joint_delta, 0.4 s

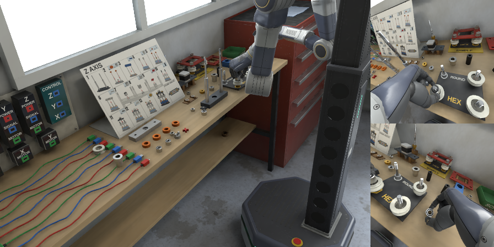R joints -33 -9 57 93 45 -68 -35, 400 -242 25, -6 34 -94, 99 17 0, 10, tips 15 27 124, 16 60 125, 7 44 69, -10 40 61, -21 39 55. L joints -19 9 -49 92 -34 -91 110, 368 -60 71, 21 -27 -94, -79 -62 0, 13, tips 16 -25 124, 16 -62 126, 6 -45 63, -10 -43 56, -22 -42 51. Torso joints 669. Base. Camera -366 1196 698, 56 -65 -51, -79 -61 -8

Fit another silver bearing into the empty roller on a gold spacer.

R504451436639479470639490t501512497i502489496m500500497r500501497l500501497 L495539515603524398420526t499519500i499477499m500500505r500503505l500501503 B500500500
